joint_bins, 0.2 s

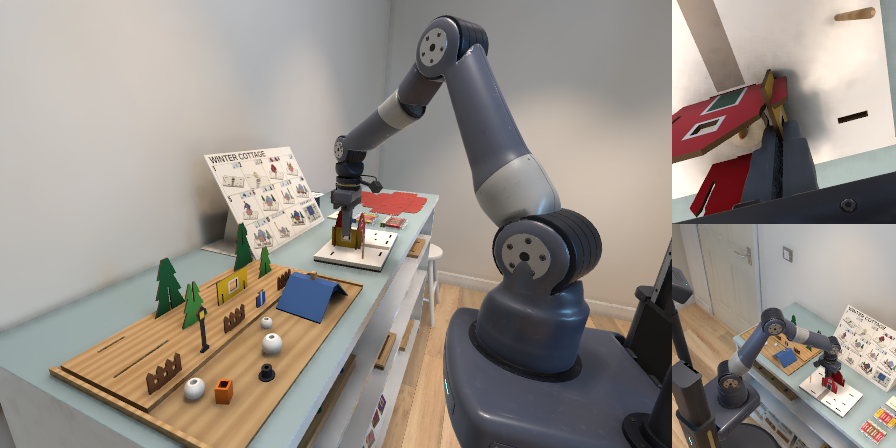R joints 40 41 78 0 61 -37, 440 -317 67, 0 0 -100, 6 100 0, 3. Torso joints 490. Base. Camera 244 523 356, 25 -92 -30, -96 -27 3

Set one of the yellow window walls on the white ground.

128 128 129 127 127 129 30 128 128 128 128
